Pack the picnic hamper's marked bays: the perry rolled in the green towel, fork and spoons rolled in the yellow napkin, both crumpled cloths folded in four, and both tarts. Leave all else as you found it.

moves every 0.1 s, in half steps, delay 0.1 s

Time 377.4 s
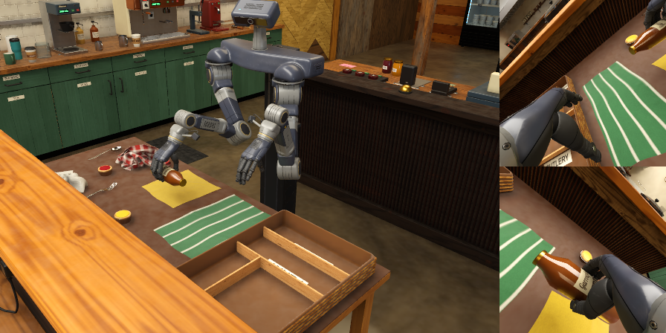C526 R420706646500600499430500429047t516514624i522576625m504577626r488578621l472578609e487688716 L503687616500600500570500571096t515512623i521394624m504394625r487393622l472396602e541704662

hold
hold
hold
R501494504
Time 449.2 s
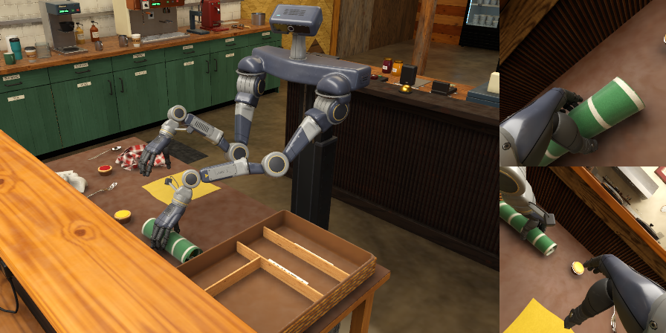C526 R410700647492599489444486418096t515488623i521606624m504607625r488607622l472604602e487698686 L429735579500600500568500573079t515496625i521397625m504408625r487408622l473412610e525676613

Lt499497500m500505500r500505500
Lt499497500m500505500r500505500l500501499
Lt500497500m500505500r500505500l500502499
Lt500497500m500505500r500505500l500503500
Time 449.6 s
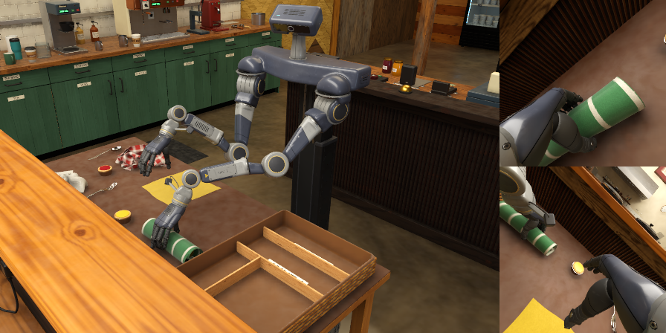C526 R410700647492599489444486418096t515488623i521606624m504607625r488607622l472604602e487698686 L429735579500600500568500573072t515493625i521397625m504416626r487415622l473415609e525676613

Lt500497500m500505500r500505500l500504500
Lt500497500m500505500r500505500l500505500
Lt500497500m500505500r500505500
Lm500505500r500505500l500504500
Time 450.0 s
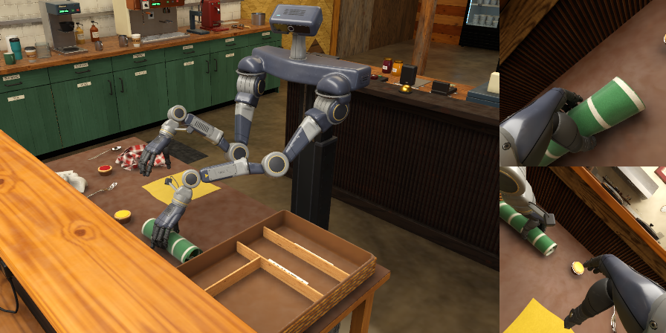C526 R410700647492599489444486418096t515488623i521606624m504607625r488607622l472604602e487698686 L429735579500600500568500573067t515491625i521397625m504421626r487421622l473421609e525676613

Lm500506500r500505500l500505500
Lt500501500m500506500r500506500
Lm500506499r500506500l500505500
Lt499500500m500507499r500506499l500505500
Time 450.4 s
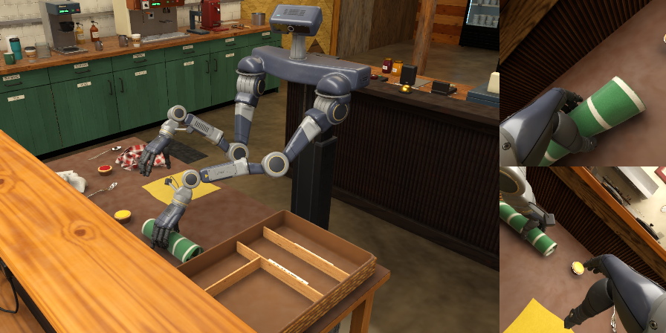C526 R410700647492599489444486418096t515488623i521606624m504607625r488607622l472604602e487698686 L429735579500600500568500573068t516493625i521397625m504425626r487424622l472424609e525676613

Lt499500500m500507499r500506499l500505500
Lt499500500r501506499l500505500
Lm500507499r501506500l500505500
Lt500499500m500507499r500506500l500505500
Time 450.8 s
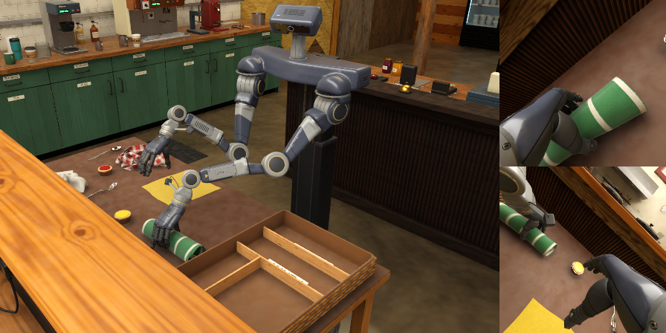C526 R410700647492599489444486418096t515488623i521606624m504607625r488607622l472604602e487698686 L429735579500600500568500573071t515498624i521397625m504429626r487429622l472430609e525676613

Lr500506500l501506500
Lm500507499r500507499l501506500
Lm500507499r500507499l501506500
Lt498497500m500507499r500507499l500506500
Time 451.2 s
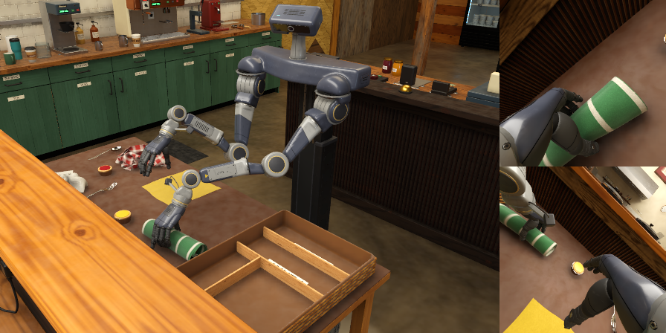C526 R410700647492599489444486418096t515488623i521606624m504607625r488607622l472604602e487698686 L429735579500600500568500573072t517501624i521397625m504432626r487433622l472434610e525676613

Lt498487501i500504501m501504498r501487499l500483499
Lt499469499i500513503m501508496
Lt501453493i499522504m501514494l501486499
Lt502452490i499522503m501519493r500497500l501497500
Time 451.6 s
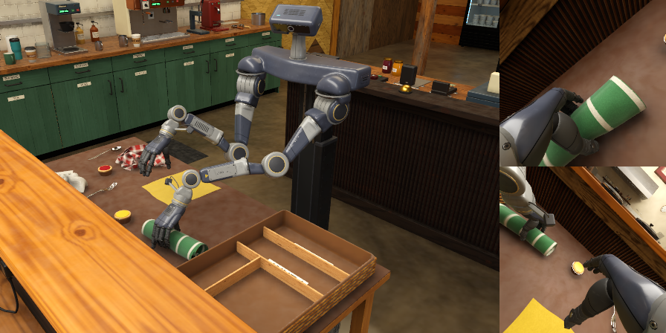C526 R410700647492599489444486418096t515488623i521606624m504607625r488607622l472604602e487698686 L429735579500600500568500573066t517497624i521402626m504430627r488425622l472423610e525676613

Lt501457488i500517499m501526491r500506499l501503500
Lt501458488i500516498m501529491r500506499l500505500
Li500515498r500506499
Lt500458487i500513498m502531490l500504500
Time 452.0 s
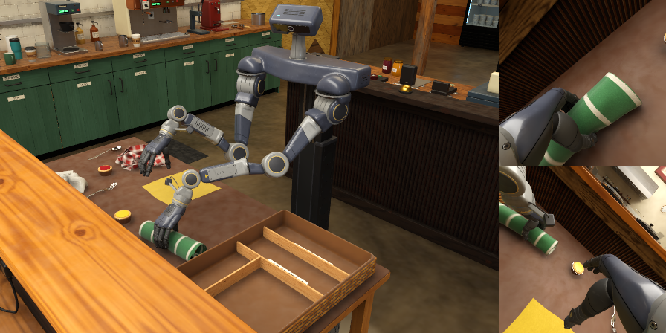C526 R410700647492599489444486418096t515488623i521606624m504607625r488607622l472604602e487698686 L429735579500600500568500573050t520487624i520418627m502425629r487424621l472424609e525676613

Lt500456486i500514498m503532490l500505500
Lm503533489
Lt499454485i500515498m502534489l500505500
L502492501t499451483i500517497m501537488r500505499l500508500
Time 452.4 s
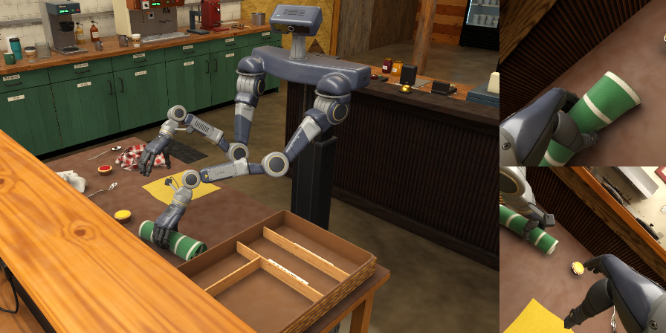C526 R410700647492599489444486418096t515488623i521606624m504607625r488607622l472604602e487698686 L429735579500600500568500573049t522487624i520419626m504427630r487425621l472426609e525676613

Li501518496m502537487l501508500
Lt499450482i501518496m504536486r501505499l501504499
Lm504535486l501504499
L503494503r501504500
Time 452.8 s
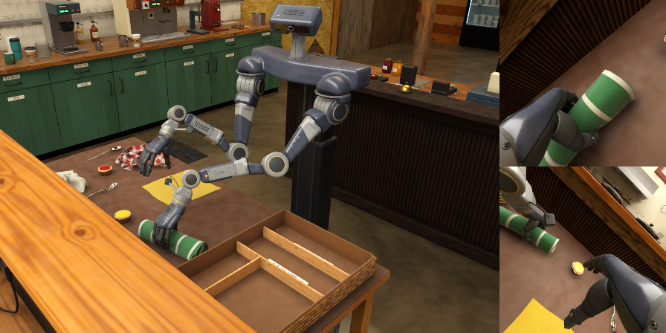C526 R410700647492599489444486418096t515488623i521606624m504607625r488607622l472604602e487698686 L429735579500600500568500573046t524487624i520421625m502430632r487427621l472430609e525676613

Lm503535485l501503500
L502492501t496449482r500505499
L502482501m503536485
L504468501i500518497
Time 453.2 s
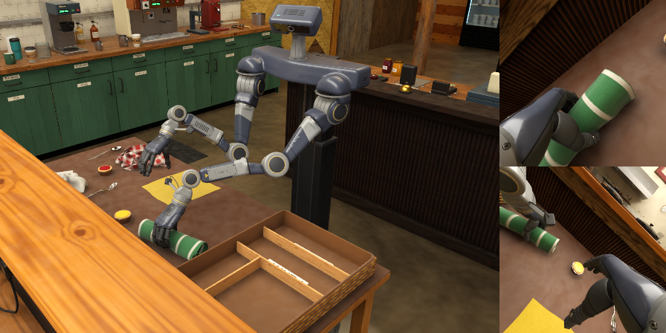C526 R410700647492599489444486418096t515488623i521606624m504607625r488607622l472604602e487698686 L429734579500600500568500573046t525487624i520421625m503430632r488427621l472430609e525676613

L508456500
L515450500r501505499
L517446501
L515446500
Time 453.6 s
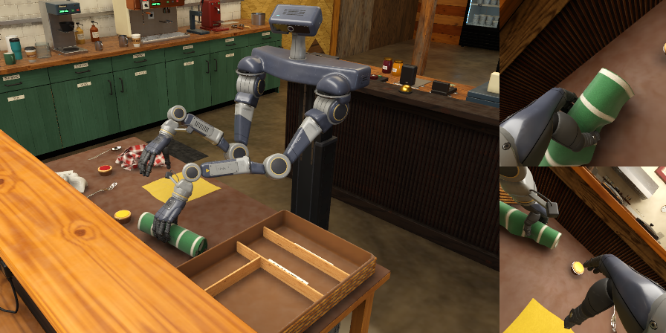C526 R410700647493599489444486418096t515488623i521606624m504607625r488607622l472604602e487698686 L430727579500600500568500573046t525487624i519421625m502430632r487427621l472430609e527677611

L514448498l501503500e504492484
L513452500e504492484
L510468499e500492492
L504486501e498494499
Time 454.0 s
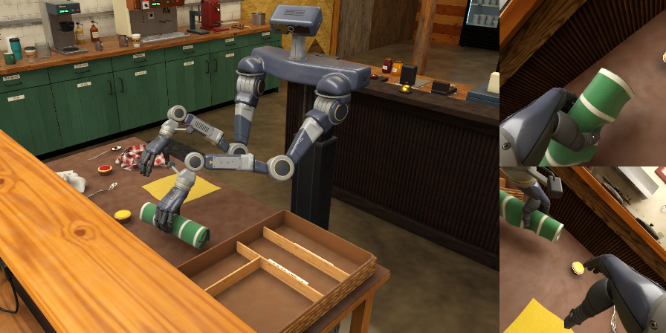C526 R410700647493599489444486418096t515488623i521606624m504607625r488607622l472604602e487699686 L433717579500600500568500573046t525487624i519421625m502431632r487427621l472431610e529677608

Ll501503499e496494499
hold
hold
hold
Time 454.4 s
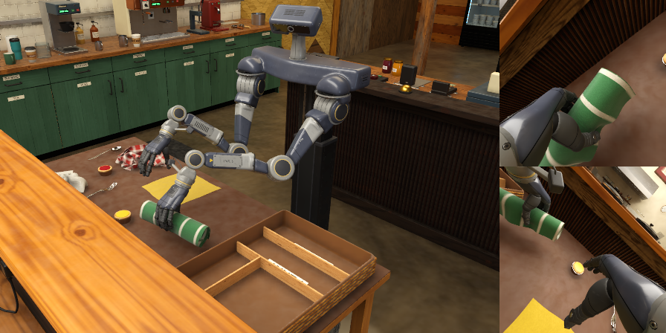C526 R410700647492599489444486418096t515488623i521606624m504607625r488607622l472604602e487699686 L433716579500600500568500573046t525487624i519421625m502431632r487427621l472431609e529677608

hold
hold
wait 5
L520478502498506499500
L534460502497514497500
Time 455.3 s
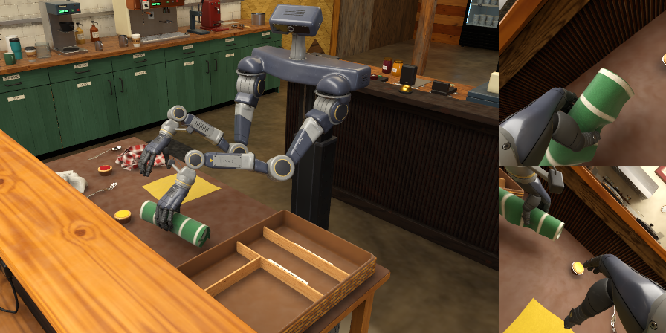C526 R410700647492599489444486418096t515488623i521606624m504607625r488607622l472604602e487699686 L433716579500600500568500573046t526487624i519421625m502431632r487428621l472431609e529677608

L538454501496516495500
L540456500496516495500
L542460500497516497500
L547464496497516497500
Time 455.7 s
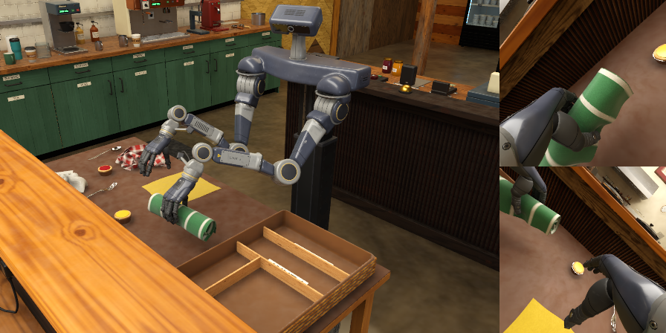C526 R410700647492599489444486418096t515488623i521606624m504607625r488607622l472604602e487699686 L441708579502600497576500565046t526487624i519421625m502431632r487428621l472431609e535680605

L556474491497512497500
L564482485497506497500
L571488480499506498500
L575492477499506498500
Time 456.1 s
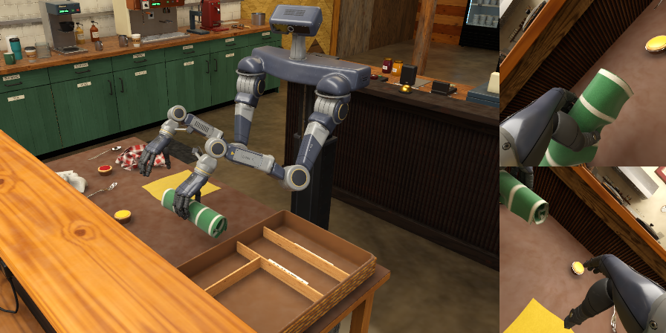C526 R410700647493599489444486418096t515488623i521606624m504607625r488607622l472604602e487699686 L453703576504600495581500558046t526487624i519421625m502431632r487428621l472431609e543684603

L577494477499504498500e552520493
L577494477499504496500
L575494477499506496500
L575494477499506498500
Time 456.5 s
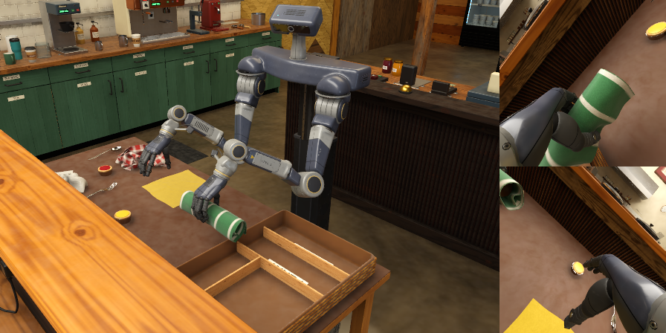C526 R410700647492599489444486418096t515488623i521606624m504607625r488607622l472604602e487699686 L469702571505600494583499555046t526487624i519421625m502431632r487428621l472431609e555690602

L575494477498506499500
L575494477497506497500
L575494479
L577494477499504498500
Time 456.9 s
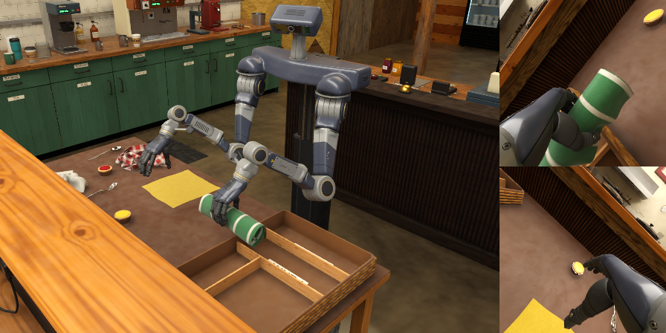C526 R410700647492599489444486418096t515488623i521606624m504607625r488607622l472604602e487699686 L486702565505600492586499551046t526487624i519421625m502431632r487428621l472431609e566694605

L575494477499506498500
L575494477499506498500
L575494479499506498500
L575494479497506497500
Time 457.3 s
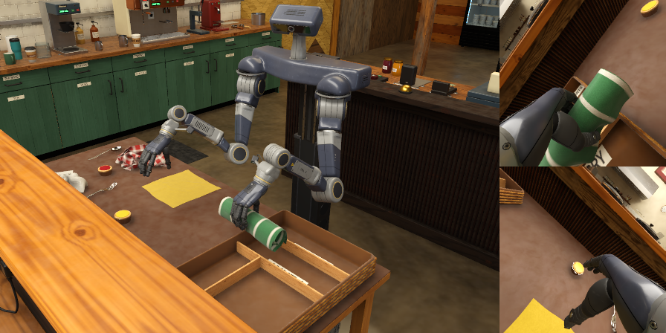C526 R410700647492599489444486418096t515488623i521606624m504607625r488607622l472604602e487699686 L503702560506600492588499548046t526487624i519421625m502431632r487428621l472431609e574698608

L571496479497506497500e531504507
L567498480e529502506
L561504481499502498500e524504510
L554510484e519506513
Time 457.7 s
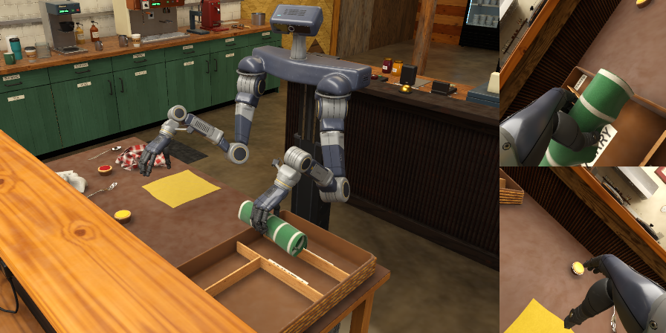C526 R410700647492599489444486418096t515488623i521606624m504607625r488607622l472604602e487698686 L519702554506599490590499545046t526487624i519421625m502431632r487428621l472431609e581699611

L548514487e515508514
L545516489
L540518488
L534522490
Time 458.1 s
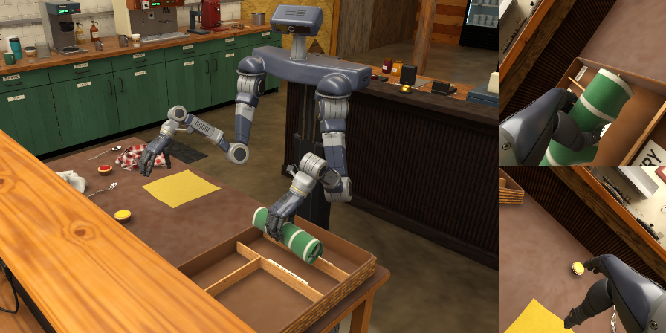C526 R411700647492599489444486418096t515488623i521606624m504607625r488607622l472604602e487699686 L530706550507599490590498544046t526487624i519421625m502431632r487428621l472431609e584701615

L524528495
L514532498
L506536500
L501534504
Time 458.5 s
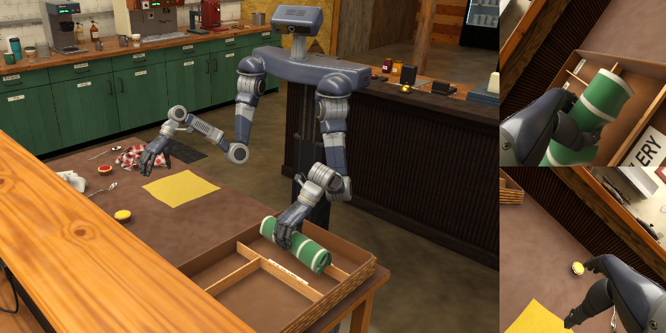C526 R411700646492599489444486418096t515488623i521606624m504607625r488607622l472604602e486699686 L536713548507599491590498544046t526487624i519421625m502431632r487428621l472431609e585703620

L499520504
hold
hold
hold
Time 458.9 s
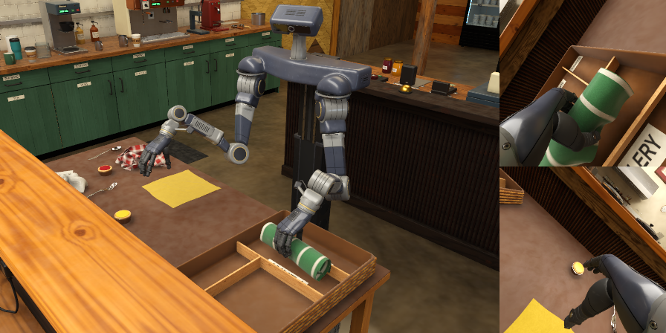C526 R411700647492599489444486418096t515488623i521606624m504607625r488607622l472604602e486699686 L536719548507599491590498544046t526487624i519421625m502431632r487428621l472431609e585704623

hold
hold
L499496504
hold
hold
L499494502
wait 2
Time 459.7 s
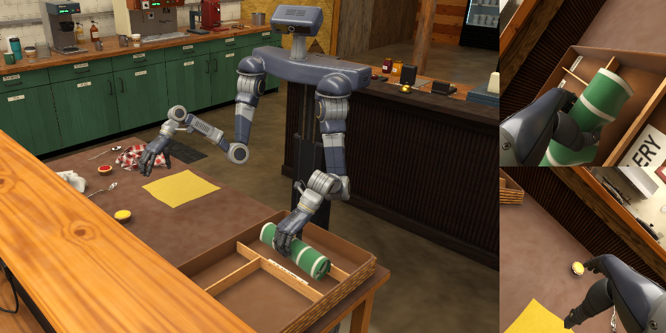C526 R411700647492599489444486418096t515488623i521606624m504607625r488607622l472604602e487699686 L536719548507599490590498544046t526487624i519421625m502431632r487428621l472431609e585704623

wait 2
L501512502
L499528502
L499534502
L498532501
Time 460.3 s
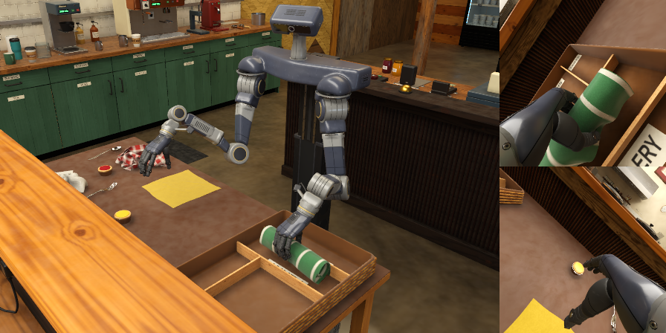C526 R411700647492599489444486418096t515488623i521606624m504607625r488607622l472604602e487699686 L535724548507599491590498544046t526487624i519421625m502431632r487428621l472431609e584705626

L499526502
L499518504
L501514504
L503512503
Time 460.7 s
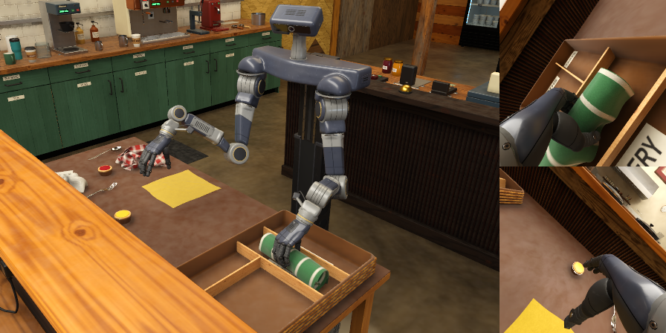C526 R411700646492599489444486418096t515488623i521606624m504607625r488607622l472604602e486699686 L535730548507599491590498544046t526487624i519421625m502431632r487428621l472431609e584706628

L503508503
L501504504
L501502504
L501500504
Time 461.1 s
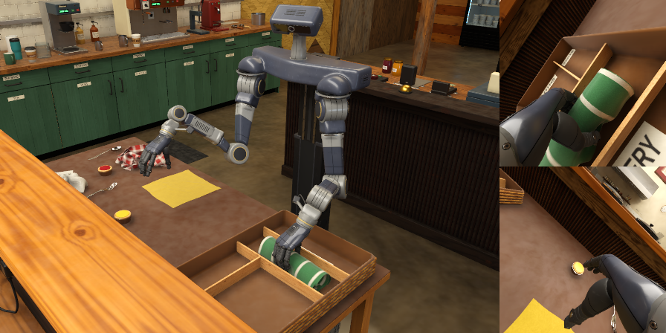C526 R411700647492599489444486418096t515488623i521606624m504607625r488607622l472604602e487699686 L535733548507599490590498544046t526487624i519421625m502431632r487428621l472431609e583706630

L503500503
hold
hold
hold
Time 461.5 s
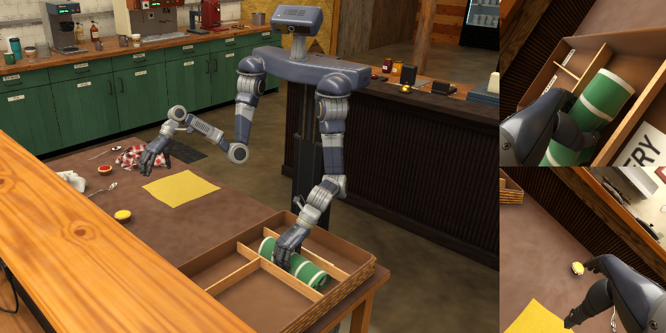C526 R410700647492599489444486418096t515488623i521606624m504607625r488607622l472604602e486699686 L536733548507599490590499544046t526487624i519421625m502431632r487428621l472431609e583706630

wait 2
L501502502t497452483m503531488
L501502504t497458488i501513498m503523492r500501500l500498501
Lt494484499i502500501m503501497r500491501l500490502
Lt491508501i502490501m504482495r500483500l499480500
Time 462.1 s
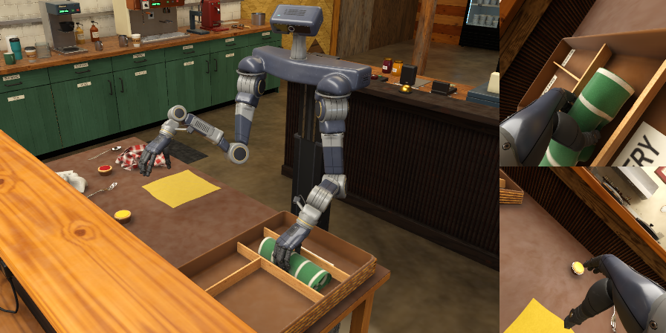C526 R410700647492599489444486418096t515488623i521606624m504607625r488607622l472604602e486699686 L536733548507599490590499544045t527486624i519420625m500430632r487427622l472430610e583706630

Lt488513500i502488500m501480494r501485500l500480498
Lt489515499i501490499m503482494r500489499l501487497
Lt495508499i500496499m502491497r500493500l501494498
Lt499502500r500494500
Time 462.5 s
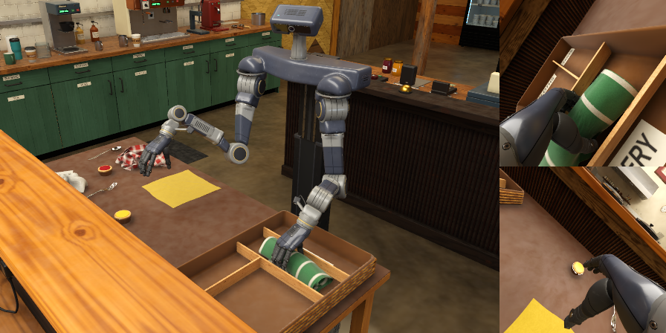C526 R411700647492599489444486418096t515488623i521606624m504607625r488607622l472604602e486699686 L536734549507599490590498544074t514498624i521408625m504411625r487411622l472408608e583706630

Lt501499500m500497500r500495500
hold
L501496502
Lr500497499
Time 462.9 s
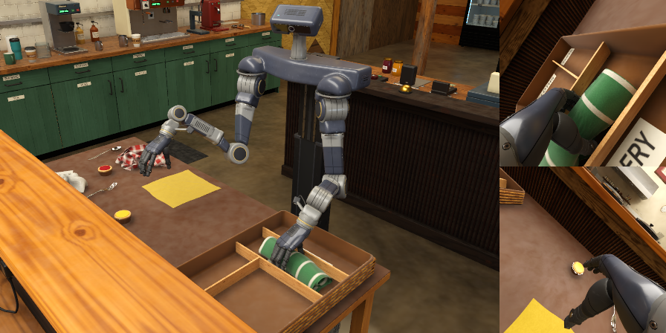C526 R411700647492599489444486418096t515488623i521606624m504607625r488607622l472604602e486699686 L536734549507599490590498544076t515498624i521408625m504407625r487407622l472406608e583706630

L501496502m500501500r500498499
hold
L503496503r500499500
hold
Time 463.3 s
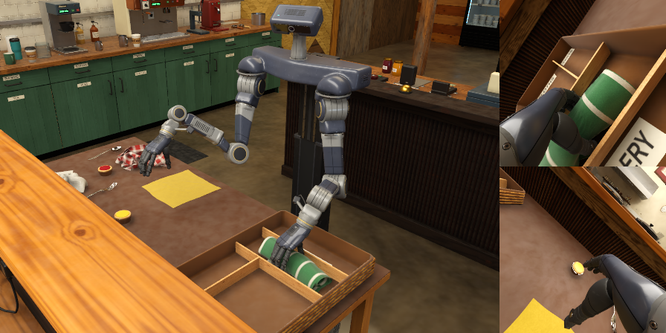C526 R410700647492599489444486418096t515488623i521606624m504607625r488607622l472604602e486699686 L536733549507599490590498544075t515498624i521408625m504408625r488406621l472406608e583706630

Lr500501500
Lr500502500
L501498504r500502500
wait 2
L503496503
Lt501500500
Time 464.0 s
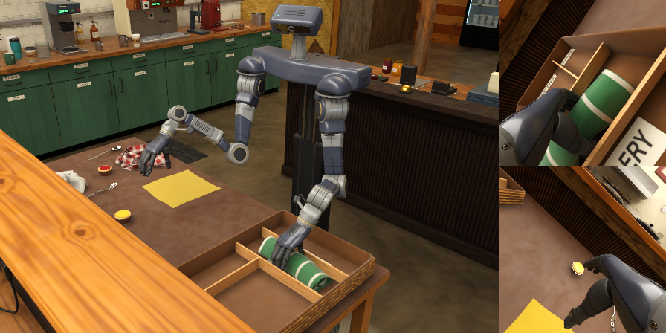C526 R410700647492599489444486418096t515488623i521606624m504607625r488607622l472604602e486699686 L536733549507599490590498544075t514498624i521408625m504408625r488407621l472406608e583706630

Lt501501500
hold
Lt501502500
hold
Lt501503500
L501492502
L501484504
L501478504
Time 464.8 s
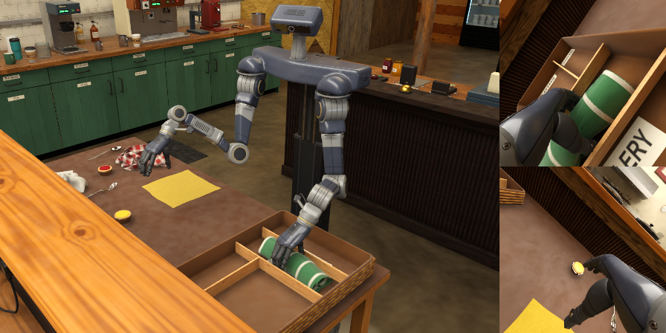C526 R410700647492599489444486418096t515488623i521606624m504607625r488607622l472604602e486699686 L536732549507599490590498544075t515498625i521408625m504408625r488407621l472406608e583706630

L502478501
L502476501t500500499
L501472502t500499500
L501466502
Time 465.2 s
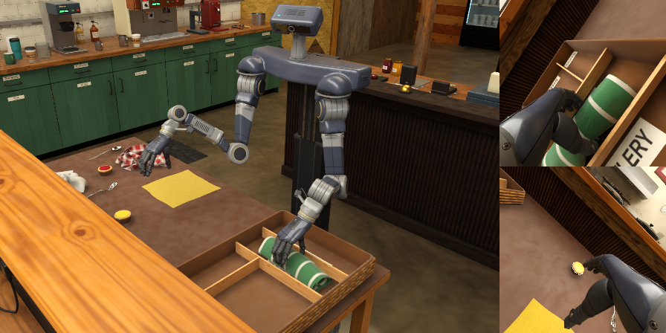C526 R411700647492599489444486418096t515488623i521606624m504607625r488607622l472604602e486699686 L536726549507599490590498544076t516499624i521408625m504408625r488407621l472406608e584706628

L501460502
L503454503
L505450503
L509448503503496503500e512488469
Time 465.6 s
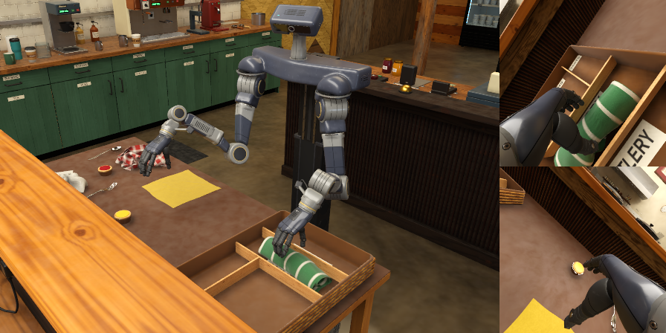C526 R410700647492599489444486418096t515488623i521606624m504607625r488607622l472604602e486699686 L537718550507599490590498544075t516498624i521408625m504408625r488407621l472406608e584705625

L514448504506490506500
L520446504508486506500
L524444503508486506500
L524446503508486506500
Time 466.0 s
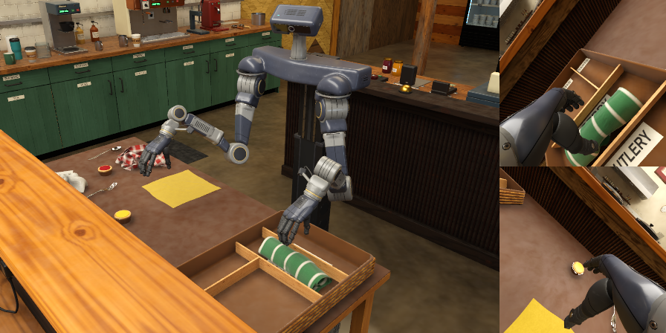C526 R411700647492599489444486418096t515488623i521606624m504607625r488607622l472604602e486699686 L540706550504600495586499551075t516498624i521408625m504408625r488407621l472406608e586703619

L522448504508486506500
L514464504506490505500
hold
L501498504
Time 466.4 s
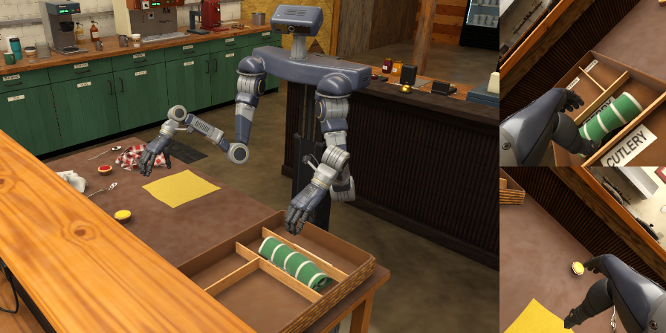C526 R411700647492599489444486418096t515488623i521606624m504607625r488607622l472604602e486699686 L544697551500600500581500558075t516498624i521408625m504408625r488407621l472406608e587700613

hold
L501498502
hold
B500499501
B500493504
B499485508
B498476513
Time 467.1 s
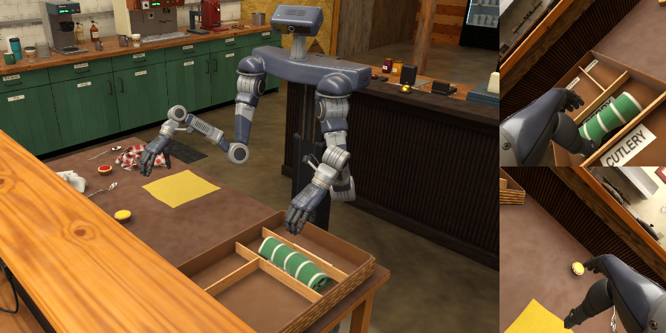C526 R410700646492599489445486418096t515488623i521606624m504607625r488607622l472604602e484699687 L544697551500600500581500559075t516498624i521408625m504408625r488407621l472406608e586700616

B498467517
B498459522
B497452526
B497446529
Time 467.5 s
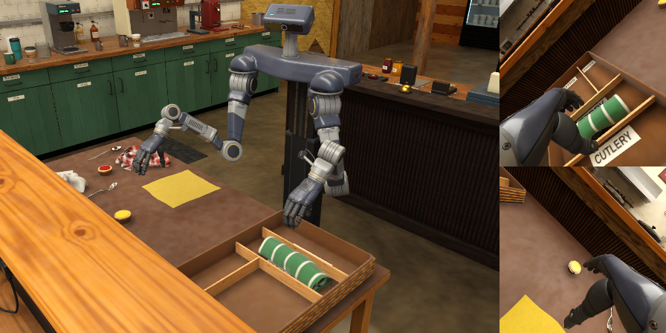C526 R404700650493599488449486415096t515488623i521606624m504607625r488607622l472604602e477699693 L542697561500600500578500563075t516498624i521408625m504408625r488407621l472406608e582700626

B497441531
B497438534
B497435536
B497433536
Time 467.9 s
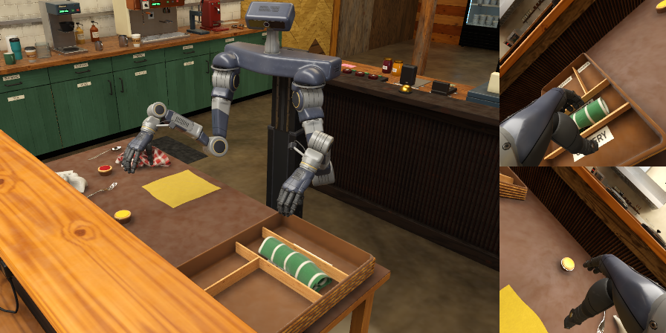C526 R391700654494599488457486411096t515488623i521606624m504607625r488607622l472604602e460699704 L537697580500600500571500570075t516498624i521408625m504408625r488407621l472406608e570700648

B497433536
B497433536
B497435535
B497438534
